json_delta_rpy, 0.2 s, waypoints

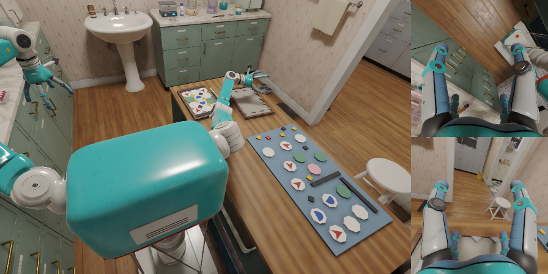R 497 -781 125, -21 -96 -16, -84 26 -47, 126, tips 0 -73 123, 72 0 123, 0 72 123, -72 0 123. L 499 282 273, 0 0 -100, 0 -100 0, 126, tips 0 73 123, 73 0 123, 0 -73 123, -73 0 123. Base. Camera -327 10 768, 60 -32 -74, -41 -91 6

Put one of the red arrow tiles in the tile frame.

{"right": {"position": {"x": -24.7, "y": -11.3, "z": 11.7}, "rotation": {"roll": 3.5, "pitch": -5.3, "yaw": -5.7}, "thumb": {"thumb_x": 0.0, "thumb_y": 0.1, "thumb_z": 0.0}, "middle": {"middle_x": 0.0, "middle_y": -0.1, "middle_z": 0.0}}, "left": {"position": {"x": -0.3, "y": 0.0, "z": 0.1}, "rotation": {"roll": 0.0, "pitch": -0.1, "yaw": 0.0}}, "base": {"forward": -0.1, "left": 0.0, "turn_left": 0.0}}
